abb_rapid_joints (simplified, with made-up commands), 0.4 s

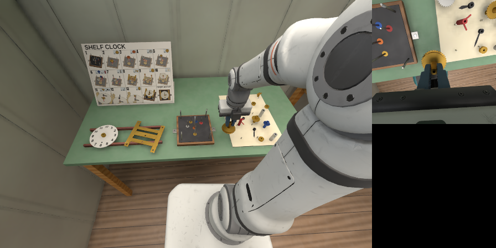R joints 3 -2 135 -6 46 1, 383 -35 125, 1 -7 -100, 0 -100 7, 12. Torso joints 410. Camera -2 150 625, 60 0 -80, 0 -100 0
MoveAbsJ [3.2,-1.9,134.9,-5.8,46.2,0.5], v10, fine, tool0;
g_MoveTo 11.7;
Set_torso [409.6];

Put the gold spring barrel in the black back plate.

MoveAbsJ [-11.4,-1.4,130.5,-1.1,50.9,11.9], v300, fine, tool0;
g_MoveTo 0.0;
